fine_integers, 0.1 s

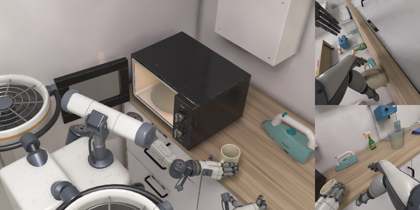R 449 -284 119, 62 62 -48, 73 -69 6, 96, tips 15 -12 123, 21 106 124, 4 106 125, -13 107 122, -28 104 102. L 543 -93 57, 93 23 -29, -24 97 1, 96, tips 15 12 123, 21 -106 124, 4 -106 125, -13 -107 122, -28 -104 102. Camera -323 -709 1321, 47 57 -67, 78 -63 1
44892,-28377,11945,-22163,-10001,-13512,9600,1496,-1203,12306,2111,10565,12424,396,10633,12532,-1254,10669,12162,-2815,10436,10222,54321,-9341,5711,-2198,18521,1733,9600,1504,1200,12308,2110,-10569,12423,397,-10623,12529,-1254,-10688,12155,-2813,-10441,10220

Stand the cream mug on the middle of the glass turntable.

44898,-28381,11975,-22159,-10007,-13516,9600,1492,-1200,12307,2112,10562,12425,393,10631,12533,-1256,10666,12164,-2816,10434,10224,56569,-8953,5309,-2179,18533,1691,9600,1504,1100,12308,2111,-10564,12424,395,-10618,12530,-1254,-10488,12155,-2813,-10341,10320
